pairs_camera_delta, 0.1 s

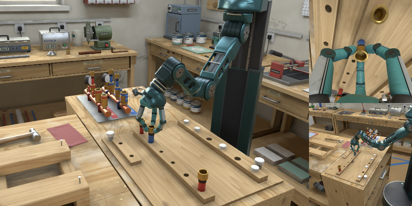R -12 95 1129, -7 94 33, 94 -5 34, 23, tips 0 -18 151, 18 10 151, -18 10 151. Base. Camera 594, 3 -93 -37

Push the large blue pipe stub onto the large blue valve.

position x=-1 y=-22 z=-7 grip=+1 thumb thumb_x=+0 thumb_y=+32 thumb_z=-21 index index_x=-38 index_y=-23 index_z=-33 middle middle_x=+38 middle_y=-23 middle_z=-33 | base forward=+0 left=+0 turn_left=+0.0
